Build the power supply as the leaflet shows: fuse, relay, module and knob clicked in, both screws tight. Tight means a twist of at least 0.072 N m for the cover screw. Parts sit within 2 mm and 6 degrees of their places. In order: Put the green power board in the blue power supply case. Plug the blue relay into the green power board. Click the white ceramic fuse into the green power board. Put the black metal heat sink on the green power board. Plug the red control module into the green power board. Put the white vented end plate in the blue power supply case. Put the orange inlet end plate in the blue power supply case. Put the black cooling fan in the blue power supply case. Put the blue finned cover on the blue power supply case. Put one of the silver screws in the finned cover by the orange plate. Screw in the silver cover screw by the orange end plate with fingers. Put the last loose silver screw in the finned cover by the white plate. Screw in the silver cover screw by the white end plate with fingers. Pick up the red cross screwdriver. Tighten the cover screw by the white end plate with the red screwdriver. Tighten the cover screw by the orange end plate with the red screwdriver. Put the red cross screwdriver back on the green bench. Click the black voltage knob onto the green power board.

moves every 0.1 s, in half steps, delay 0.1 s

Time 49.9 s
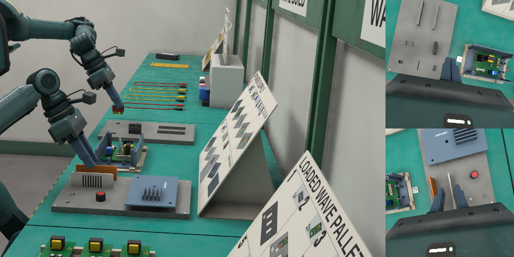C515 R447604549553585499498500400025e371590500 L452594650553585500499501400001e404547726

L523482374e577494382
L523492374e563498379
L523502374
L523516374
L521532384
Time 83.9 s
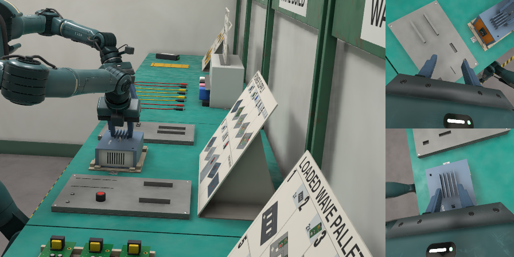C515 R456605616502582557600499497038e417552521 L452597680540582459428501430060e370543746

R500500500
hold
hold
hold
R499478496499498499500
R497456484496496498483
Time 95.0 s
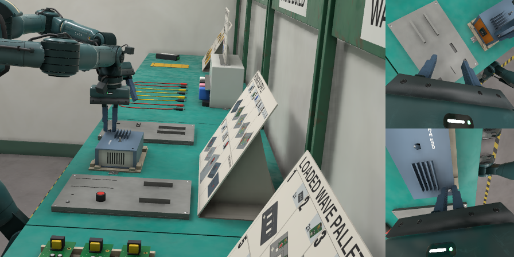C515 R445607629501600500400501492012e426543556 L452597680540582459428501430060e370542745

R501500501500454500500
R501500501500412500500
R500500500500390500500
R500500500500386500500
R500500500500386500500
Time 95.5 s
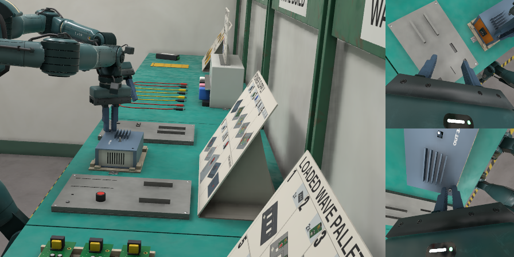C515 R445607629501600500417501444012e426543557 L452596680540582459428501430060e370542745

R500500500500386500500
R500500500500386500500
R500500500500386500500
R500500500500386500500
R500500500500384500500
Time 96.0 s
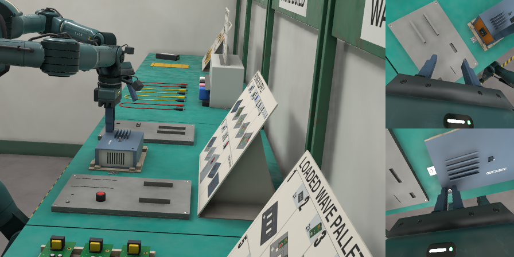C515 R445607629501600500505500400012e426543557 L452596680540582459428501430060e370542745

R500500500500384500500
R500500500500386500500
R500500500500386500500
R500500500500386500500
R500500500500386500500
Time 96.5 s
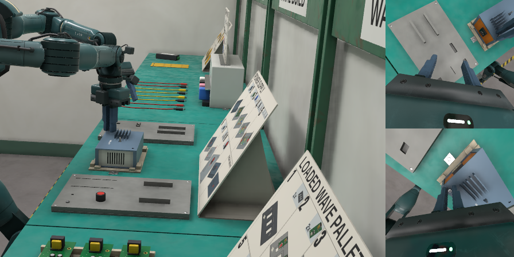C515 R445607629501600500588499453012e426543557 L452596680540582459428501430060e370542745

R499500499500386500500
R499500499500386500500
R500500500500386500500
R500500500500386500500
R500500500500386500500
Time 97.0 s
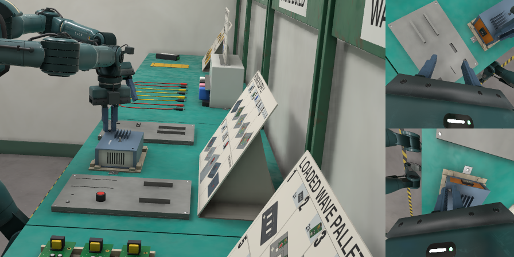C515 R445607629502600500580499560012e426543556 L452596680540582459428501430060e370542745

R501500499500386500500
R501500499500386500500
R500500500500384500500
R500500500500384500500
R500500500500386500500
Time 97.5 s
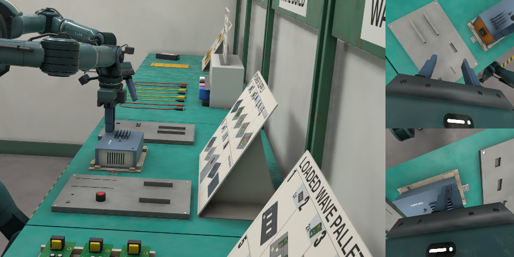C515 R445607629501600501489500599012e426543556 L452596680540582459428501430060e370542745

R500500500500386500500
R500500500499386499500
R500500500499394499500
R500500500500432500500
R500500500500472500487
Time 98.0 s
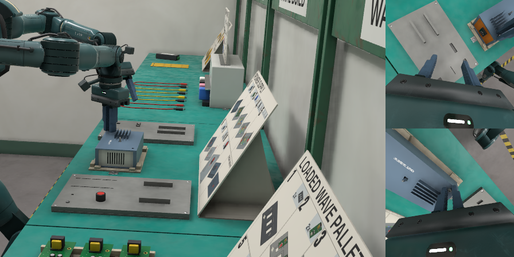C515 R445607629502600500415501553012e426543556 L452596680540582459428501430060e370542745

hold
hold
hold
R500500500500508500500
R500500500500546500500
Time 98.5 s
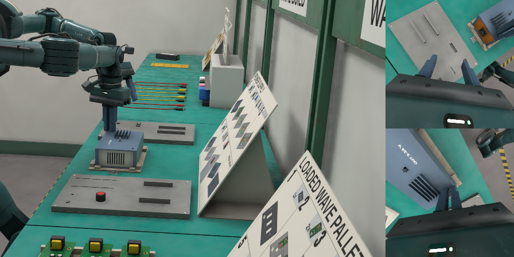C515 R445607629501600501409501542008e426543556 L452596680540582459428501430060e370542746

R500500500500588500500
R500500500500610500500
R500500500500614500500e500494500
R500500500500614500500
R500500500500614500500
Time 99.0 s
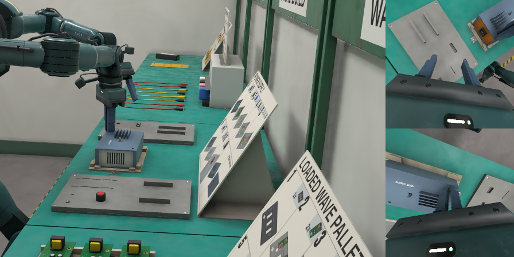C515 R445607629502600500460500592008e426543556 L452597680540582459428501430060e370542746

R500500500501614501500
R500500500501614501500
R500500500500614500500
R500500500500616500500
R500500500500616500500
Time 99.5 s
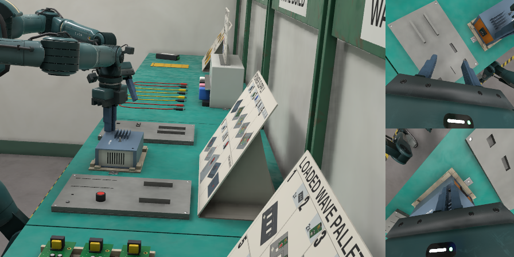C515 R445607629501600500558499582008e426543556 L452596680540582459428501431060e370542746

R500500500500614500500
R500500500500614500500
R500500500500614500500
R500500500500614500500
R500500500500614500500
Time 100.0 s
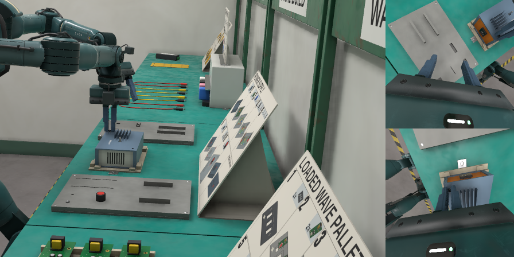C515 R445607629502600500600498492008e426543556 L452596680540582459428501430060e370542746

R500500500500616500500
R500500500500614500500
R500500500500614500500
R500500500500614500500
R500500500500614500500
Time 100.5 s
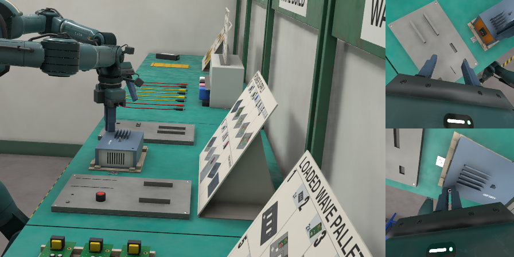C515 R445607629501600500545499411008e426543557 L452596680540582459428501430060e370542746

R500500500500614500500
R500500500500616500500
R500500500501614499500
R500500500501614499500
R500500500501614501500
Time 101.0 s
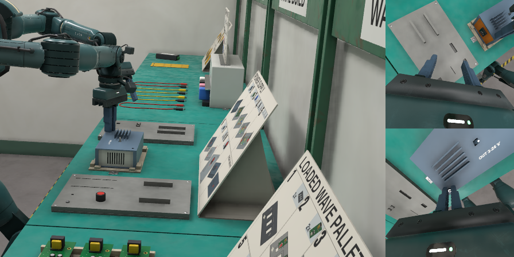C515 R445607629502600500446501416008e426544556 L452596680540582459428501430060e370542745

R500500500501614501500
R500500500500608500500
R500500500500570500500
hold
R500500500500504500500
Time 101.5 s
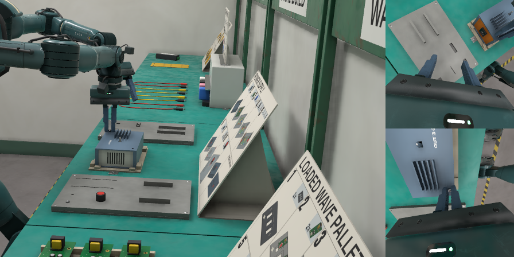C515 R445607629501600500400501492008e426544556 L452596680540582459428501430060e370542746

hold
hold
R501500501500500500515
R501500501500500500505
hold
hold
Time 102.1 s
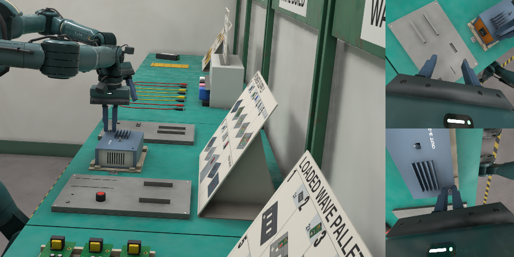C515 R445607629501600500400501492013e426544556 L452596680540582459428501430060e370542746

R499500499500492500500
R499500499500454500500
R500500500500412500500
R500500500500390500500
R500500500500386500500
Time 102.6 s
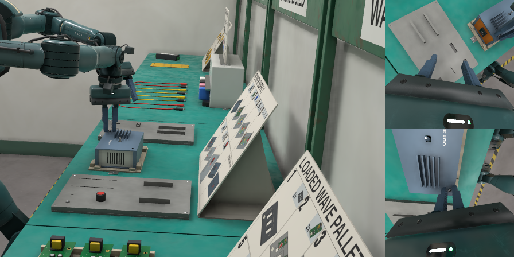C515 R445607629501600500412501452013e426544556 L452596680540582459428501430060e370542746

R500500500500386500500e500490500
R500500500500386500500
R501500501500386500500
R500502500500386500500
R500500500500386500500
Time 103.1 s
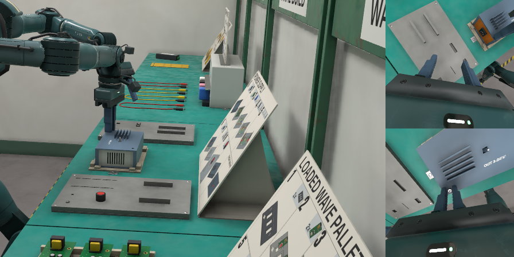C515 R445607629501600500485500401013e426543557 L452596680540582459428501430060e370542745

R500500500501386499500
R500500500501386499500
R499500499500386500500
R500500500499386499500
R500500500500386500500
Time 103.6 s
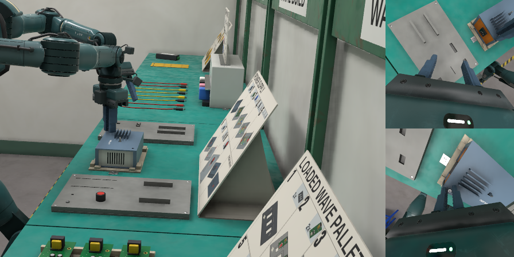C515 R445607629501600500577499436013e426543556 L452597680540582459428501430060e370542745

R500500500500386500500
R500500500500386500500
R500500500500386500500
R500500500500384500500
R500500500500384500500
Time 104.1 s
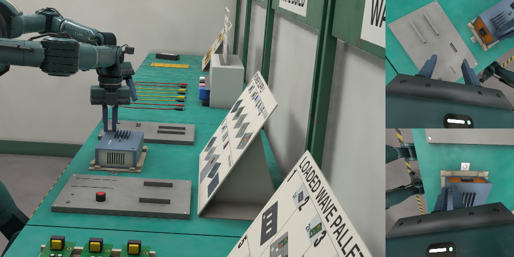C515 R445607629501600500595499533013e426543556 L452596680540582459428501430060e370542745

R500500500500386500500
R500500500500386500500
R500500500500386500500
R500500500500386500500
R500500500500386500500
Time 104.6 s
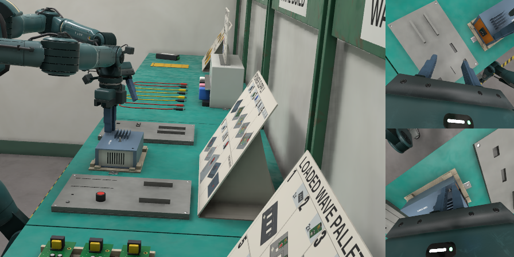C515 R445607629501600500520500598013e426543556 L452596680540582459428501430060e370542745

R500500500500386500500
R500500500500386500500
R501500499500386500500
R501500499500392500500
R500500500500430500500
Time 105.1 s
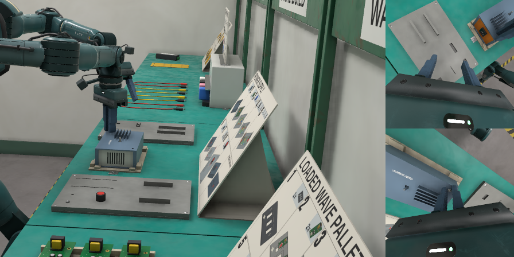C515 R445607629501600500427501568013e426543556 L452596680540582459428501430060e370542745

R499500501500472500487
hold
R500500500
hold
R500500500500510500500
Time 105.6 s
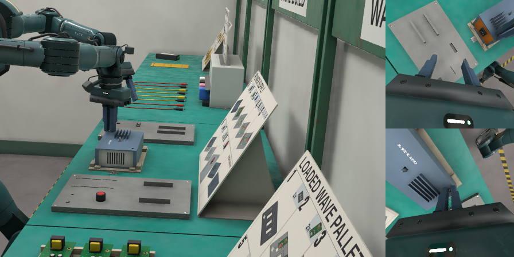C515 R445607629501600500409501542008e426543556 L452596680540582459428501430060e370542745

R500500500500546500500
R500500500500588500500
R500500500500610500500
R500500500500614500500
R500500500500614500500
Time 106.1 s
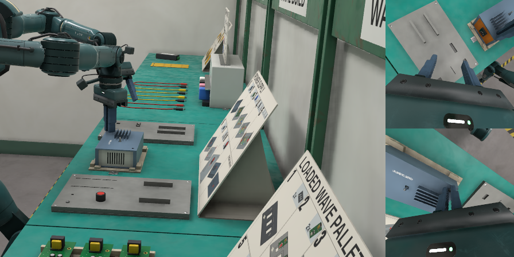C515 R445607629501600500443500582008e426543556 L452596680540582459428501430060e370542745

R500500500500614500500
R500500500500614500500
R500500500500614500500e500494500
R500500500500614500500
R500500500500614500500
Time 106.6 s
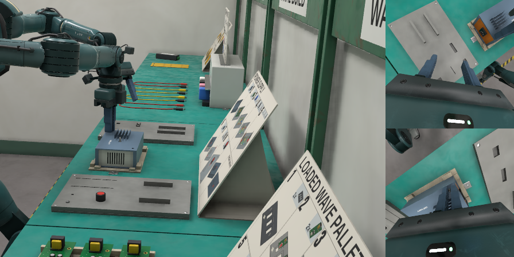C515 R445607629501600500540499592008e426543556 L452596680540582459428501430060e370542745

R500500500500614500500
R500500500500616500500
R500500500500614500500
R500500500500614500500
R500500500500614500500
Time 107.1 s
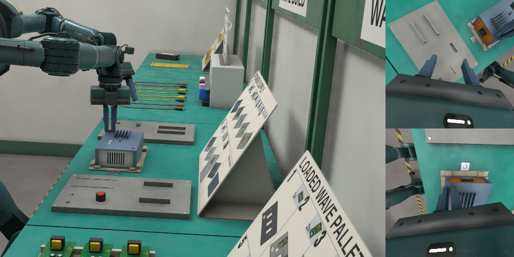C515 R445607629501600500599499513008e426543557 L452597680540582459428501430060e370542745

R500500500500614500500
R500500500500614500500
R500500500500614500500
R500500500500616500500
R500500500500616500500
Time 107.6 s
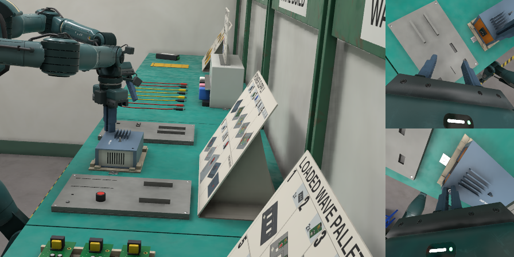C515 R445607629501600500562499422008e426543557 L452597680540582459428501431060e370542745

R500500500500614500500
R500500500500614500500
R500500500500614500500
R500500500500614500500
R500500500500614500500
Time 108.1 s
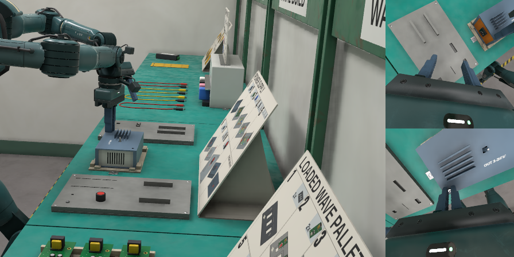C515 R445607629501600500465500406008e426544556 L452596680540582459428501431060e370542745

R500500500500614500500
R500500500500614500500e500496500
R500500500500608500500
R500500500500570500500
hold
